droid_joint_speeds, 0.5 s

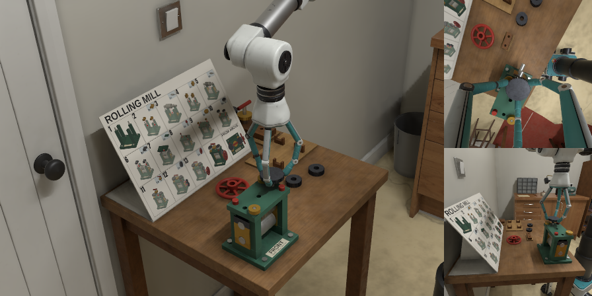R joints 92 25 -108 96 -90 72 99, 464 -6 178, 0 0 -100, -88 47 0, 49, tips 0 -31 198, 27 15 199, -27 15 199. Torso joints 528. Base. Camera 198 1083 972, 28 -79 -54, -95 -30 -6

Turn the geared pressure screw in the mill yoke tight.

[-0.03, 0.01, 0.02, -0.01, -0.03, 0.01, 1.70, 0.80, 0.000, 0.000, 0.000, 0.000, 0.000, 0.000, 0.000, 0.000, 0.000, 0.005, 0.000, 0.000, 0.000]
